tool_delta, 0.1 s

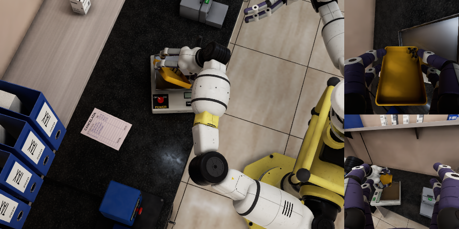R 334 1563 1147, -98 22 -3, -3 4 100, 202, tips 29 -117 235, 29 116 235, -29 116 235, -29 -116 235. L 31 1873 951, -51 83 25, 84 54 -7, 98, tips 29 62 234, 29 -62 234, -29 -79 234, -29 79 235. Camera 2077, 1 93 35, 100 -1 0

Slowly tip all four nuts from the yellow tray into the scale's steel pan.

R500499500500500500500 L507497501501500515499t500500500i500500500m500567488r500434488
